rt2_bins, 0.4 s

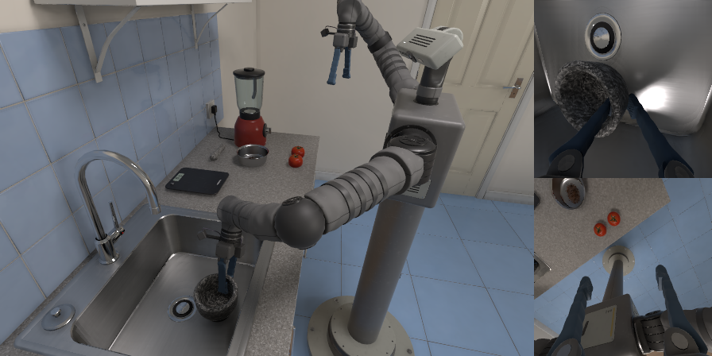R 327 -213 1298, 0 0 -100, -22 -98 0, 124. L 464 488 790, -2 34 -94, 5 -94 -34, 14. Camera 105 994 1563, 34 -78 -52, -91 -41 1

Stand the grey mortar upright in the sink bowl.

0 128 128 128 128 128 128 0 127 128 126 128 128 128 254
